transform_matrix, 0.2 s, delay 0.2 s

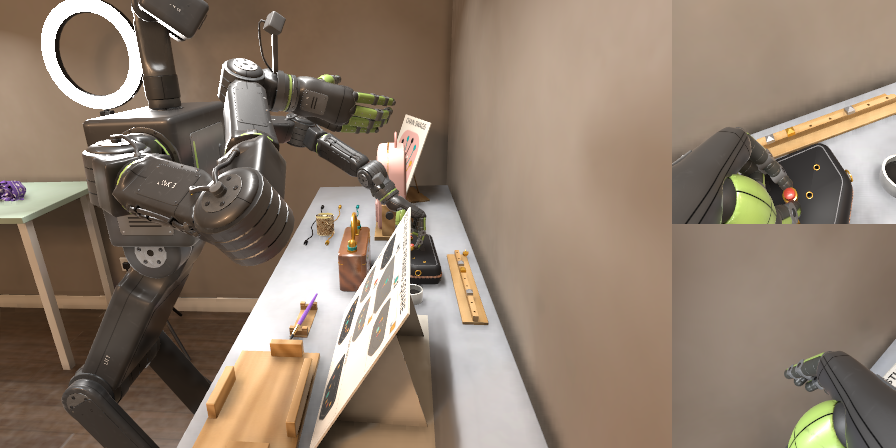R 411 -19 509, 45 89 -2, 82 -43 -38, 96, tips 15 -12 123, 21 106 124, 4 106 125, -13 107 122, -28 104 102. L 512 274 84, 2 -39 -92, -100 -4 0, 3, tips 14 -34 124, 16 -59 125, 7 -45 63, -10 -43 56, -22 -42 51. Base. Camera 476 -870 577, -14 93 -35, 99 13 -5
right matrix: 0.346 0.821 0.454 0.411 -0.160 -0.425 0.891 -0.019 0.925 -0.381 -0.016 0.509; gripper: 0.096; thumb: 0.015 -0.012 0.123; index: 0.021 0.106 0.124; middle: 0.004 0.106 0.125; ring: -0.013 0.107 0.122; little: -0.028 0.104 0.102
left matrix: 0.031 -0.999 0.018 0.512 -0.922 -0.036 -0.386 0.274 0.387 -0.004 -0.922 0.084; gripper: 0.003; thumb: 0.014 -0.034 0.124; index: 0.016 -0.059 0.125; middle: 0.007 -0.045 0.063; ring: -0.010 -0.043 0.056; little: -0.022 -0.042 0.051
base: 0.000 0.000 0.000

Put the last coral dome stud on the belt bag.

right matrix: 0.346 0.821 0.454 0.412 -0.161 -0.425 0.891 -0.019 0.924 -0.381 -0.015 0.509
left matrix: 0.030 -0.999 0.017 0.513 -0.922 -0.034 -0.386 0.272 0.387 -0.004 -0.922 0.083; gripper: 0.001; thumb: 0.016 -0.046 0.120; index: 0.018 -0.048 0.121
